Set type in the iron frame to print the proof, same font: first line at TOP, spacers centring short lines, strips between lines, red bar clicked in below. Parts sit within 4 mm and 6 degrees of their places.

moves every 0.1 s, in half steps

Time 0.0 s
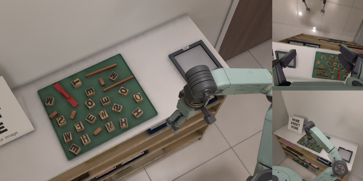C563 R542737346500600500420500440120e619719360

hold
B503502500
B510508500
B520515500
B530523500
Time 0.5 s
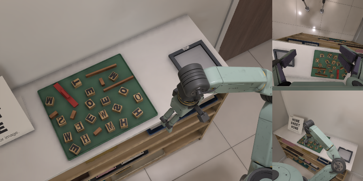C563 R535737348500600500420500440120e614719362

B538528500
B545533500
B550536500
B552538500
B550537500
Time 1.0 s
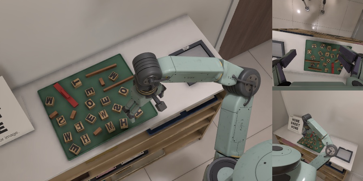C563 R504737357500600500420500440120e585719370

B548537500
B543533500
B537528501
B529521500
B520515500
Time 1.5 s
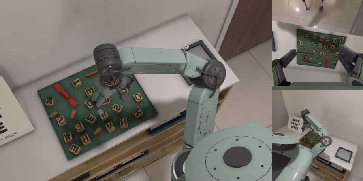C563 R479737364500600500420500440120e558719378

B511508500
hold
hold
hold
hold
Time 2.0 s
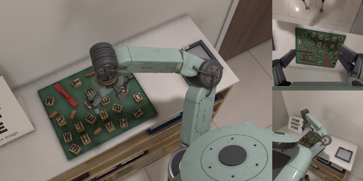C563 R477737365500600500420500440120e555719379

hold
hold
R498508498500500500460
R493520497500498500460
R484544493500496500460
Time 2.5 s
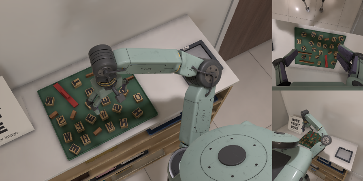C563 R476740364500600500421500439110e555720380

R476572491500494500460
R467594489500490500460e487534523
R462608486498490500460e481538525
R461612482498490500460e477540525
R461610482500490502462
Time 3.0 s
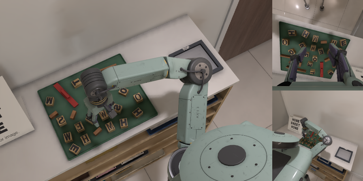C563 R466767360501600500426500432065e550729386

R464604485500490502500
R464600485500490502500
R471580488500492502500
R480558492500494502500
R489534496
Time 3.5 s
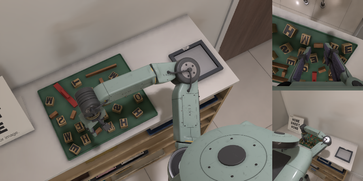C563 R459788358500600500431500427041e542739391

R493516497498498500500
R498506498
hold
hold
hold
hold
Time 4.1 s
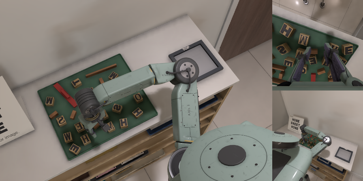C563 R458791357500600500432500427041e541740391

R491488504500500500505
R475478509
R445478520502502500500
R415488533502504500500e430486489
R392496542500504500500
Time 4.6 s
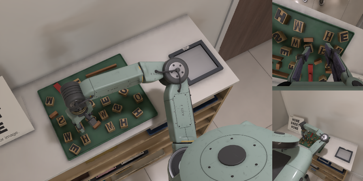C563 R444786363501600500430500428046e532738390

R379502547
R379510545500504502500
R385514543
R404516537502502502500
R426516528503502503500
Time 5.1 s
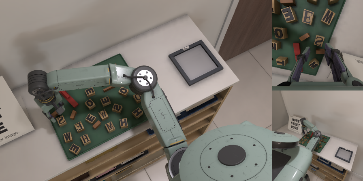C563 R415789374501600499429500430046e505742384

R453514518503502503500
R475510509
R491506504
hold
hold
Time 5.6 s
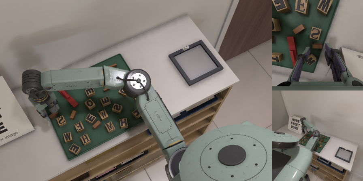C563 R410791376500600500428500430046e499744382

R502510500500504500500
R502522500500508500500
R500526500
R500522500
R500516500
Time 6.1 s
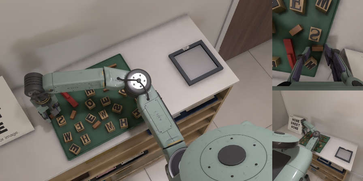C563 R410796376500600500426500433046e500746383

R500512500
hold
hold
hold
R500500500500500500460
R500500500500500500460
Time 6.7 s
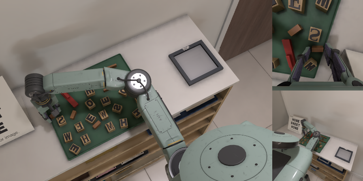C563 R410797376500600500426500433043e500747383

R500500500500500500460
R500500500500500500460
hold
hold
hold
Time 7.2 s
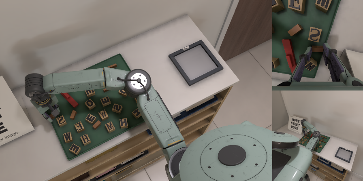C563 R410797376500600500426500433035e500747383

hold
R500496500
R500486500
R500474500
R500464500
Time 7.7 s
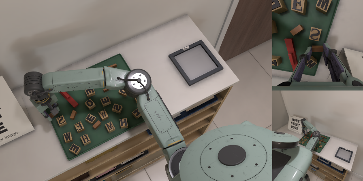C563 R410793376500600500426500433035e500745382

R504466501
R511478506500504500500
R533488519500512500500
R563488534500520500500
R588488546500526500500
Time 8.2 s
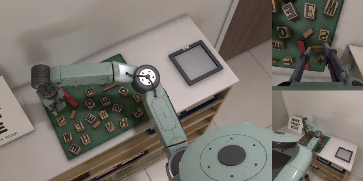C563 R420788381499600501419500441035e507742385

R606488555498532498500
R613492557498536498500
R611492558500536498500e610484515
R611492558500534498500e608484507
R616494561500536498500e609490501
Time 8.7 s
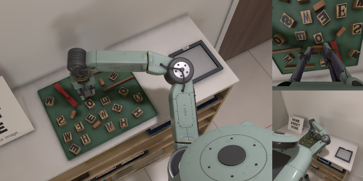C563 R451786397499600501404499471035e537738390

R615496559498536498500e605494496
R611498560498536498500
R611498560500536498500
R613500557500536498500
R613500557500536498500
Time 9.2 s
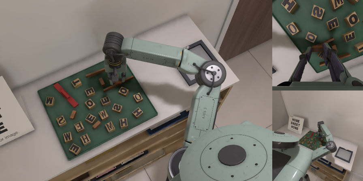C563 R482785412500600500400500505035e565738387

R611502558500534498500
R611504560500534500500
R609504558500534500500
R611502560502536498500
R613504559502536498500e554498466
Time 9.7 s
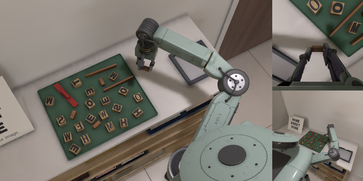C563 R513786428500600500407500537035e585740379

R610504556500534498500
R610504556500534498500
R611504560500536500500
R613506559502536500500
R611506558502534498500
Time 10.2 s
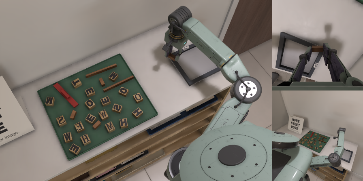C563 R544787444500600500424500566035e596741372

R611504558502534498500
R611504560502536500500
R606504557502534500500
R595504549500530498500
R574504541500524498500
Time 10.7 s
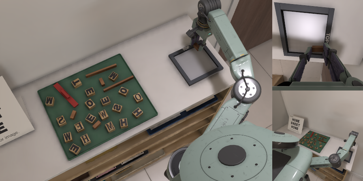C563 R572788458499600499448501586035e597744373

R547504527502514498500
R524502515502508498500
R510502506
hold
R500500500
hold
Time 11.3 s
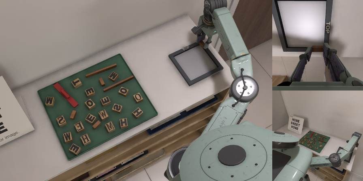C563 R577789461500600500453501588035e595745374

hold
R498514500
R498528500
R500532500
R500528500
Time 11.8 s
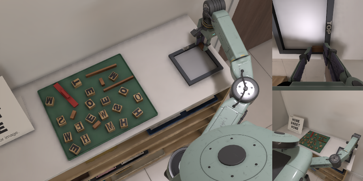C563 R577794461500600500453501588035e596747374

R502520502
R505512503
R505508503
hold
hold
R502500500
